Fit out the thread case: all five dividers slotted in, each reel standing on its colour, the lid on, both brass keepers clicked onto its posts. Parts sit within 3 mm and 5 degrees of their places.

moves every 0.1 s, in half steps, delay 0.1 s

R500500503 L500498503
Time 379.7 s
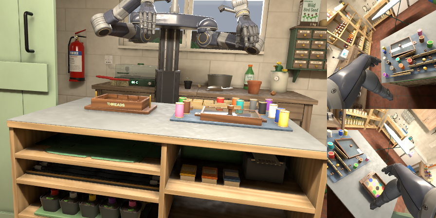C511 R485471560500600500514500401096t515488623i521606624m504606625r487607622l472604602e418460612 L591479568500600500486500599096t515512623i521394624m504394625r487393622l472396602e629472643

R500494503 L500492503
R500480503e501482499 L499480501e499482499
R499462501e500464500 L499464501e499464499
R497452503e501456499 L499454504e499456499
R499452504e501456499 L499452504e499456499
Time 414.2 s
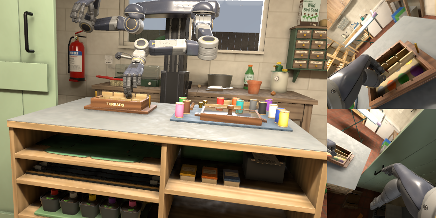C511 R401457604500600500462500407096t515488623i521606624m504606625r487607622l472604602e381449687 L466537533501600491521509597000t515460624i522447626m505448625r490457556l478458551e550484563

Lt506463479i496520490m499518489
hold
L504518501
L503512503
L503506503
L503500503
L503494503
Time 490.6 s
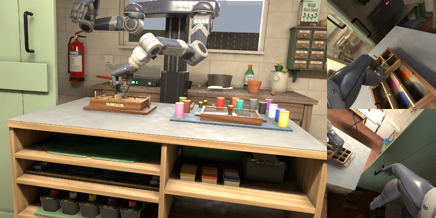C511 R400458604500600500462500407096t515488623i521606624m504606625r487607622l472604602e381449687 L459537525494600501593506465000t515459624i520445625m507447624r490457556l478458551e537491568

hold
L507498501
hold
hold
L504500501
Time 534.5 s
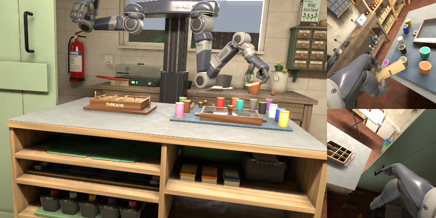C511 R401458604500600500463500407096t515488623i521606624m504606625r487607622l472604602e380449687 L605522553496600497438500578017t517476607i518432608m506455564r490457557l478458552e561525623

L456498431497524503500
L456498431499524501500
L457496430499524501500e525490472
L457498430497524503500e527488470
L457500430497524503500
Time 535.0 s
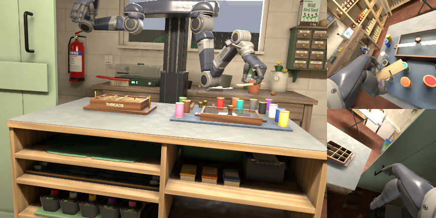C511 R401458604500600500463500407096t515488623i521606624m504606625r487607622l472604602e380449687 L594522536494600498455500589017t517476607i518432608m506455564r490457557l478458552e567522615

L456500431497526503500
L457500430497524503500
L456502428497524503500
L454504430499524501500
L456504431499524501500
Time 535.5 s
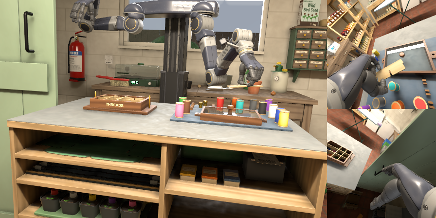C511 R401458604500600500463500407096t515488623i521606624m504606625r487607622l472604602e380449687 L580523514492600499479499598017t517476607i518432608m506455564r490457557l478458552e571518604

L459504431497524503500
L457506430499524504500
L457506430499524504500
L456506431497524503500
L456506431499524501500
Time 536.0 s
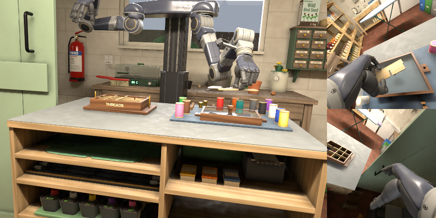C511 R401458604500600500463500407096t515488623i521606624m504606625r487607622l472604602e380449687 L569525496489599500500499600017t517476607i518432608m506455564r490457557l478458552e573510590

L456506428499524501500
L459508431497524503500
L466518444497520503500
L474530458499514501500
L486538477499508501500
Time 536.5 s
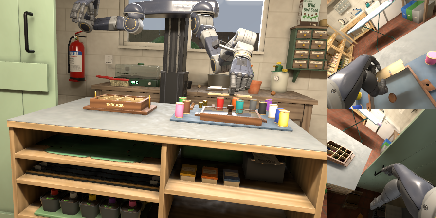C511 R401458603500600500463500407096t515488623i521606624m504606625r487607622l472604602e380449687 L559530479487599503519499598017t517476607i518432608m506455564r490457557l478458552e571499577

L497536494
L503524503
hold
hold
hold
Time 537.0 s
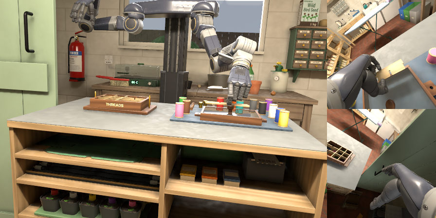C511 R401458604500600500463500407096t515488623i521606624m504606625r487607622l472604602e380449687 L558535478487599502521500598017t517476607i518432608m506455564r490457557l478458552e570500578

hold
hold
L501496504
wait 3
L501516501
L501534499497500500500
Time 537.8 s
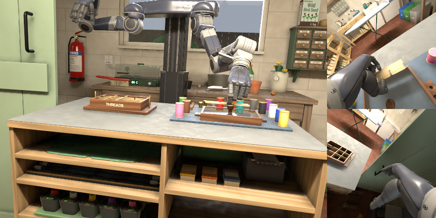C511 R401458604500600500463500407096t515488623i521606624m504606625r487607622l472604602e380449687 L558535478487599502521500598017t517476607i518432608m506455564r490457557l478458552e570500578

L500540500e501508507
L500534503499498499500e503506506
L503524503
L501514501
hold
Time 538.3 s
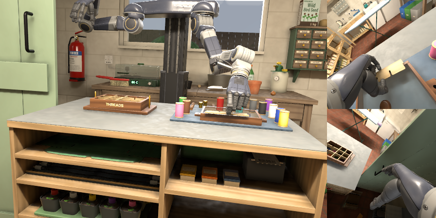C511 R401457604500600500463500407096t515488623i521606624m504606625r487607622l472604602e380449687 L559544478488599501520501598017t517476607i518432608m506455564r490457557l478458552e570502579

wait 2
Lt500498499i500503499
Lt501500500i500501500
Lt500502500i500498500
Lt500503500i500497500
Lt499505500i500495500
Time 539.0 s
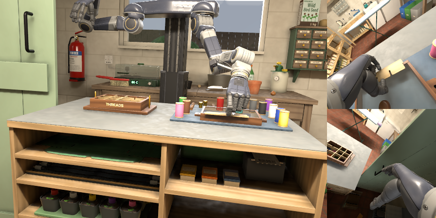C511 R401458604500600500463500407096t515488623i521606624m504606625r487607622l472604602e380449687 L558545478488599501520501598019t517477607i518431608m506455564r490457557l478458552e570502579

Lt499506500i499492499m500501504r500500502l500501502
Lm500500506r500503504l501502505
Li499496500m500500506r500503504l500501504
Li499499500m500500506r500500502l500500503
Lr500500502l500500502
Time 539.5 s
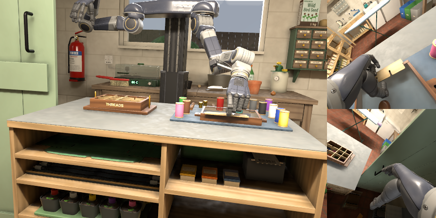C511 R401457604500600500463500407096t515488623i521606624m504606625r487607622l472604602e380449687 L558545478488599501520501598029t516483607i517422608m506456570r490460561l478460556e570502579

L500482503r500500502
L500450503r500501503
L501430501r500500502l501500501
L501428501r500500502
L500446503
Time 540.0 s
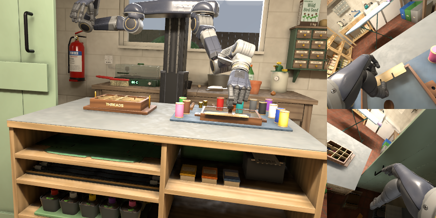C511 R401458604500600500463500407096t515488623i521606624m504606625r487607622l472604602e380449687 L558534478488599501520502598029t516484607i516422607m506456574r490460565l479460559e571500578

L500474503r500500501l500501501
L501494501
hold
Lm500500501
Lt500500501i500499502
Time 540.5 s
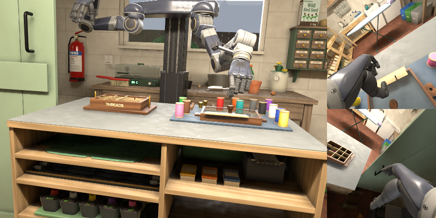C511 R401458604500600500463500407096t515488623i521606624m504606625r487607622l472604602e380449687 L558529478488599501520501598029t516484607i516422608m506456574r490460566l478461560e571499577

Lt501504508i500493510m500500512
Lt502513515i502483516m499486535
Lt499522514i505477513m499463546
Lt497523508i507482506m501443536
Lt501515502i506492501m501452515
Lt500507500i503497500m501473502
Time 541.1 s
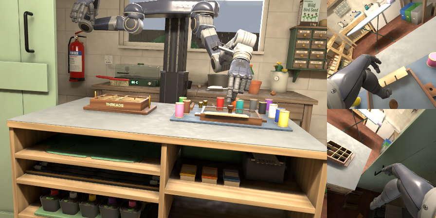C511 R401458604500600500463500407096t515488623i521606624m504606625r487607622l472604602e380449687 L558529478488599501520501598090t515508624i522395624m506411626r490460566l478461560e571499577

Lm500490499
hold
L499498501503502497500t499492501i500507501m500509500
L497498500511504491500t499486501i500512501m500512500
L494496500520504486500t500485501m500512500
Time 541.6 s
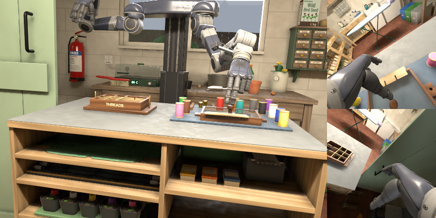C511 R401457604500600500463500407096t515488623i521606624m504606625r487607622l472604602e380449687 L558529478491599505521497598086t515504624i523403627m506402625r490460566l478461560e571497575

L493496499525504483500t500488500i501505498m500512500
L494496500524502481500t500488500i501507499m500512500
L496496501521502484500t500487500i500510500m500512500
L497496503514502489500t500495500i500512500m500510500
Lt500497500i500510500m500505500
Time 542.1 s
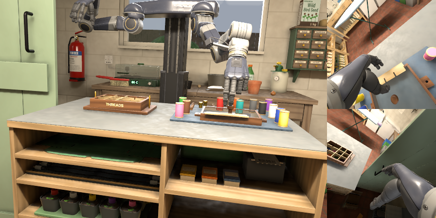C511 R401458603500600500463500407096t515488623i521606624m504606625r487607622l472604602e380449687 L557529478504597524522475594054t515486625i524416626m506419625r490460566l478461560e567484566

Lt500498500i500505500m500503500
Li500503500
Lt500499500m500502500
L501510501500498500500t500498500
L499530501t500495499i500503499m500503499
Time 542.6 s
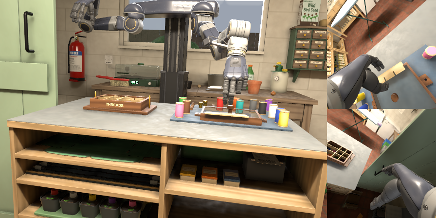C511 R401457604500600500463500407096t515488623i521606624m504606625r487607622l472604602e380449687 L557529478506597525521474594045t515484625i524424626m506424625r490460566l478461560e566484566

L499544501500498500500t500498500i500501500m501500500
L500544503
L503538503m500499500
L503534503t500501500
L501526504t500497500i500502500m500502500
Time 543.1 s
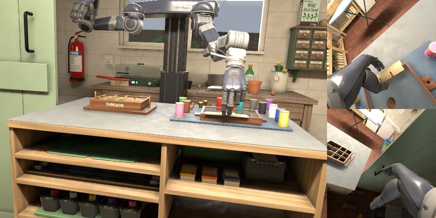C511 R401458604500600500463500407096t515488623i521606624m504606625r487607622l472604602e380449687 L557540478505597526520474594042t515482625i524425625m506424625r490460566l478461560e565486566

L500512508t500492498i499504499m500504499r500499498l501500498
L501500510t500498500i500501500m500500501r500499500l501500500
L503496511t500495500i500503500m500502500r500500499l500500499
L503492508497500500500t500500501m500502501r500500501l500500501
L503488506496500501500t500497500i500502500m500503500
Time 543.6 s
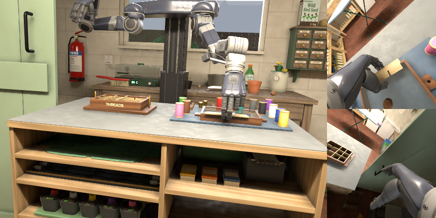C511 R401458604500600500463500407096t515488623i521606624m504606625r487607622l472604602e380449687 L557542479505597525520474595034t515476624i524428625m506427625r490460565l479461559e566489568

L503488506492500503500t500492498i500504499m500505498r500500498l500499498
L500488506487500504500t500499500i500501500m500501500r500500501l501500500
L500492506486500503500t500496499i500502499m500503499r500500499l501500500
L501494504486500503500t500501501i500501501m500502501r500500502l500500501
L503494506484500504500t500498501i500503501m500504501r500500501l500500501
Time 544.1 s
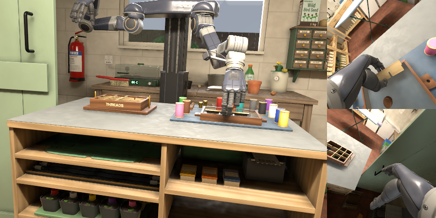C511 R401457604500600500463500407096t515488623i521606624m504606625r487607622l472604602e380449687 L557539480503599515521485597025t515472624i524432625m506431625r490460565l479461559e568496574

L503496508483500503500t500498501i500503501m500504501
L501498510483500503500t500496500i500506500m500505500
L503498511489500503500t500498499i500503499m500502499
L503498511492500503500t500492498i500505499m500504498r500500498l500500499
L503500514t500498499i500502499m500502499r500500499
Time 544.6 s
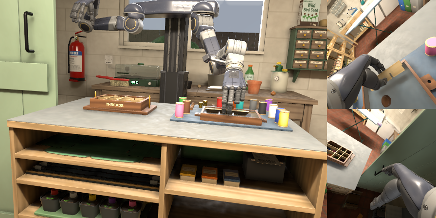C511 R401457604500600500463500407096t515488623i521606624m504606625r487607622l472604602e380449687 L558539481500600502521498598016t515468624i524437625m506437625r490460566l479461560e569504582

L503500511t500493498i499504499m500504499r500500498l500500498
Lt501489497i499506498m500506498r500500497l501500497
L501500504t501488496i499507498m500506498
Lr500500497l501499497
Li499505499m499504499r500500497
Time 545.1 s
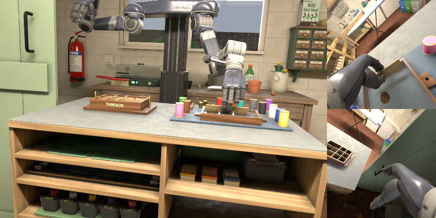C511 R401458604500600500463500407096t515488623i521606624m504606625r487607622l472604602e380449687 L558539483500600501521499598001t516458621i523443624m506443623r490460562l479461556e570505583

Ll500500498
Lt501493498m500504499r500500497l500500498
Lt501492498i500505499m500504499l500500498
Lm500505498r500499498l500499498
Lt501491497i499506498r500499498
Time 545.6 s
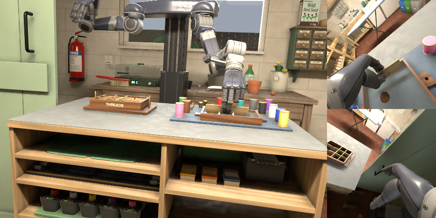C511 R401458604500600500463500407096t515488623i521606624m504606625r487607622l472604602e380449687 L558539483500600501521499598000t516459622i523443624m506443624r490460558l479460553e570505583

L501500501497500500500m500506498l500499499
L500500503490500501500i499506498r499499499l500499499
L501498504483500503500
L503496506476500504500t500490497r499499499e504528538
L501496507472500506500
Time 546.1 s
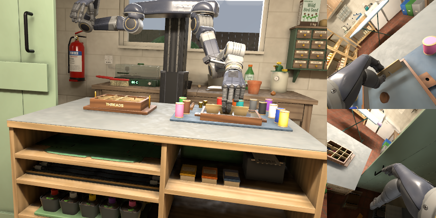C511 R401458604500600500463500407096t515488623i521606624m504606625r487607622l472604602e380449687 L558539483499600492521508597000t516459622i523444624m506444624r490458556l478459551e570510589

L501498507470500507500
L501500507472500506500t501488496i499507498r500499500
L501500507476500504500
L501500504482500504500
L501500501490500501500m499507497
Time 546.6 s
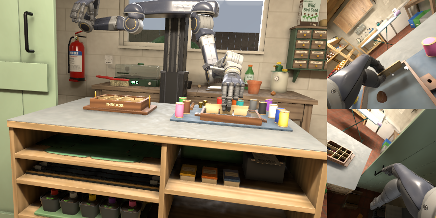C511 R401457604500600500463500407096t515488623i521606624m504606625r487607622l472604602e380449687 L558538483494594468520533592000t516459623i523444625m507444624r490458556l478458551e568517600

hold
L501498501
hold
Lt501487495m500506498
L501498501507500499500
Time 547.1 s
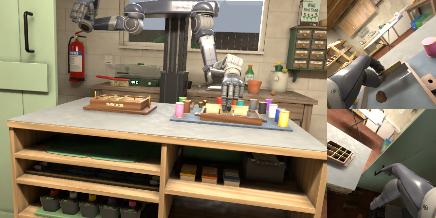C511 R401458604500600500463500407096t515488623i521606624m504606625r487607622l472604602e380449687 L558538483494593465520535591000t516459623i523445625m506445624r490457556l478458551e568517600

L500498500516500496500
L499500496524500493500
L499500496527500493500
L500500497524500493500
L500500500517500494500
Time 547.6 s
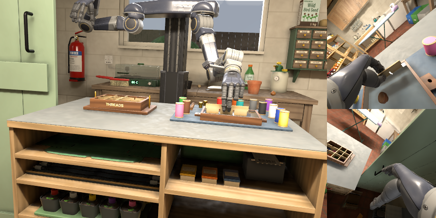C511 R401458604500600500463500407096t515488623i521606624m504606625r487607622l472604602e380449687 L558538483498598482521518596000t516459623i523445625m506445625r490457556l478458551e569511591

L501500501508500497500
L500500503504500499500
hold
hold
L501504501501500501500
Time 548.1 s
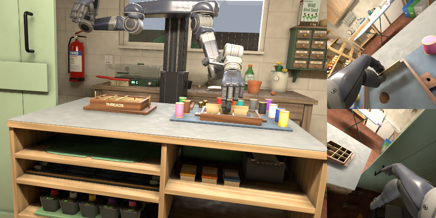C511 R401458604500600500463500407096t515488623i521606624m504606625r487607622l472604602e380449687 L558538483501599489521511597000t516459623i523445625m506445625r490457556l478458551e569510588

L501506501504500501500t500490496i499505498m499505497
L501506501t500497499i500502499m500502499
Lt500501500i500499500m500499500
L501506501t500502500i500498500m500498500
Lt500503500i500497500m500497500
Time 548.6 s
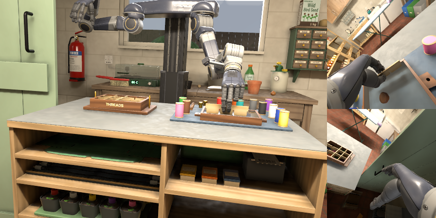C511 R400458604500600500463500407096t515488623i521606624m504606625r487607622l472604602e380449687 L558539483500600491521509597002t516460623i524443625m506444625r490457556l478458551e570509588

Lt500504500i500496500m500496500
Lt500506501i500496501m500495501r500501502l500501501
Lt500505501r500502506l501502505
Lt500504500i500498500r500500505l500501504
Lt500503500m500499500r500501503l500501503
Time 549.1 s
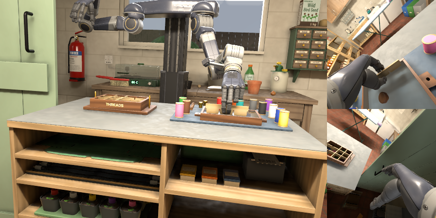C511 R401457604500600500463500407096t515488623i521606624m504606625r487607622l472604602e380449687 L558540483500600491521509597014t515467624i523438625m506438625r490459561l478460555e569509588

Lm500499500r500500502l500500502
Lr500500502
Lr500500502l501500502
Lr500500502
Lr500500502l500500502
Lr500500502
L500492500506498500500l500500501
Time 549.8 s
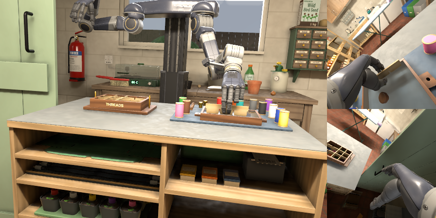C511 R401458604500600500463500407096t515488623i521606624m504606625r487607622l472604602e380449687 L558540483500600491521509597017t515469624i523438625m506437625r490459565l478460559e570509588

L501486499511496500500r500501501
L501484499511496500500
L501484499510496501500
hold
hold
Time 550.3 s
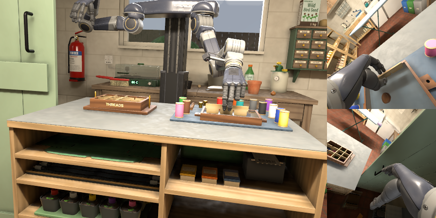C511 R401458604500600500463500407096t515488623i521606624m504606625r487607622l472604602e380449687 L558536482500600499518501598017t515469624i523438625m506437625r490460566l478461559e570505583

hold
L500498503500500500500t500497500i500504500m500505500
hold
Lt500497501i500504501m500505500
Lt500497500i500504500m500505499
Lt500496500i500505500m500505500
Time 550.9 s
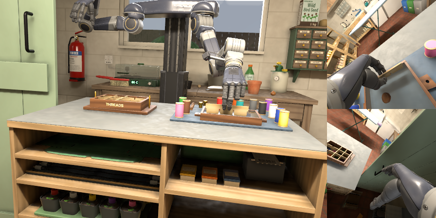C511 R401458604500600500463500407096t515488623i521606624m504606625r487607622l472604602e380449687 L558536482500600500518500598008t515466625i524442626m506443625r490460566l478461559e570505583

Lt500495500i500506500m500505500
Li500505500m500505500
Lt500499499i500501499m500501499
Lt501485494i498507497m499506496r500500498l501500499
Lt503471486i497513494m499512492r500500497l501500497
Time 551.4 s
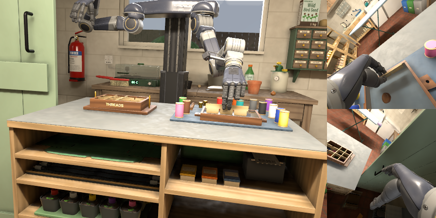C511 R401458604500600500463500407096t515488623i521606624m504606625r487607622l472604602e380449687 L558536482500600500518500598000t515463624i524447625m506447625r490460566l478461559e570505583

Lt505464480i496518491m498517490r500500497
Lt505466481r500500497l501500498
Lt504466481i496518491m496517490r500500497l501500498
Lt504466482r500500497l500500498
Li498519490r500500497l500500498
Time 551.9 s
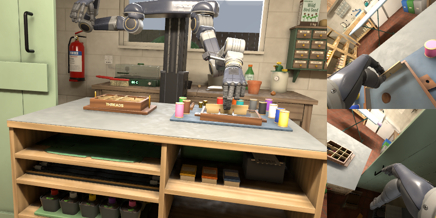C511 R401458604500600500463500407096t515488623i521606624m504606625r487607622l472604602e380449687 L558536482500600500518500598000t516460623i521447625m507448624r490460561l479460555e570505583

hold
Li497519491r500499497l500499498
L501482501
L501450501
L493428507500506500500m497518489r500499499l500499499
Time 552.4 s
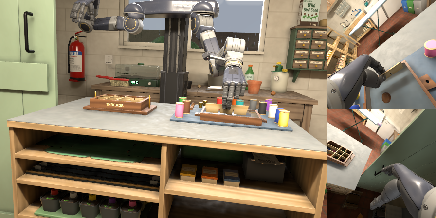C511 R401458604500600500463500407096t515488623i521606624m504606625r487607622l472604602e380449687 L558534482500600500518500598000t516460623i522447625m507448625r490459558l479459552e570504582

L473424516500514500500
L456442524499524501500
L442470530499532501500r499499499l500499499
L435494534499536501500
L434502536499538501500e496508507
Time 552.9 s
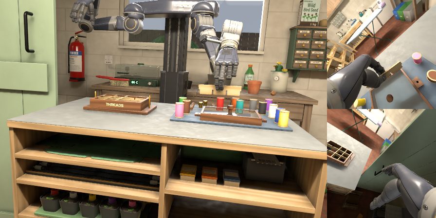C511 R401458604500600500463500407096t515488623i521606624m504606625r487607622l472604602e380449687 L547520488499600498537502593000t516460623i522447625m507448625r490458556l478458551e569503581

L435502534499538501500
L437500533499538501500
L435500534497538503500
L434500533497536503500
L434500533500536503500
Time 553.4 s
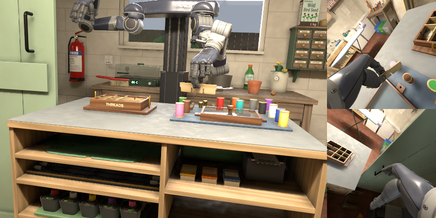C511 R401458604500600500463500407096t515488623i521606624m504606625r487607622l472604602e380449687 L527520497497600497570505571000t516460623i522447625m507448625r490458556l478458551e567505582

L435502534500538503500
L437502533500538503500t503467482r500499499
L435500534500536503500
L435498534497536503500
L435500534497536503500
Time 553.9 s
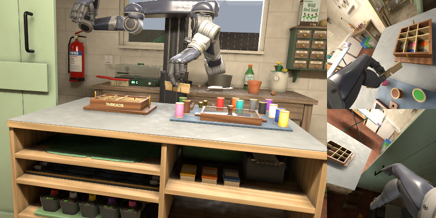C511 R401458604500600500463500407096t515488623i521606624m504606625r487607622l472604602e380449687 L510521505494600498589506546000t516460623i522447625m507448625r490457556l478458551e562504580

L437500533500536503500
L437500533500538503500
L437502533500538503500
L435500532500536503500
L437500533501536504500e473478479
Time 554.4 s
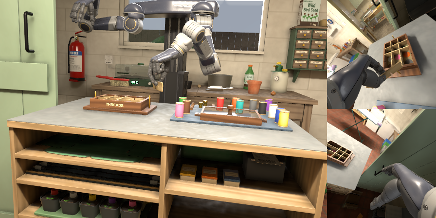C511 R400458604500600500463500407096t515488623i521606624m504606625r487607622l472604602e380449687 L492521514492600499599508512000t516460623i522447625m507448625r490457556l478458551e555501576

L435500534501536504500
L437504533500536503500
L437510533500538503500t502467482
L448526527500530503500
L470546516500516503500
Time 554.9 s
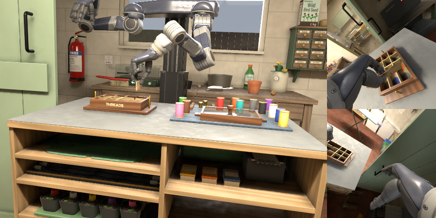C511 R400458604500600500463500407096t515488623i521606624m504606625r487607622l472604602e380449687 L472524523490599504596511476000t515460623i522447625m507448625r490457556l478458551e545496572

L493544507
L503522503
L504504501500500500500
hold
hold
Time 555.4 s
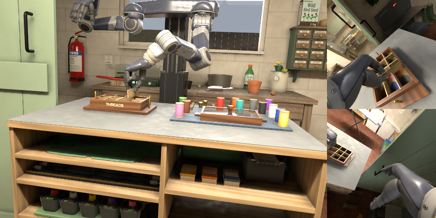C511 R401458604500600500463500407096t515488623i521606624m504606625r487607622l472604602e380449687 L471531524489599504596511473000t515460623i522447625m507448625r490457556l478458551e544497573

L500502503500500506500
L500506503500500508500
L503510503
L504512501500500503500
hold
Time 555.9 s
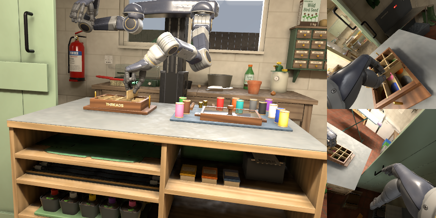C511 R400458604500600500463500407096t515488623i521606624m504606625r487607622l472604602e380449687 L471532524486599504595515473000t515460623i522447625m507448625r490457556l478458551e544498574

L503502500t502468483
L501500499
L501500499
L501500501
L503502503
